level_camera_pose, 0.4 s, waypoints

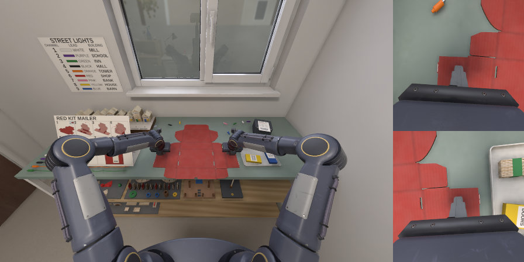R 206 654 559, -1 92 39, 100 1 0, 0. L -210 654 560, 0 92 39, 100 0 -1, 0. Base. Head 0 40. Camera 1412, 0 65 76, 100 0 0
R552663390499592539600501500000 L448663390500592539600500499000 B500500500 E500500

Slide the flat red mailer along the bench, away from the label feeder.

R552665373499593537600501500001 L448665374500593538600500499000
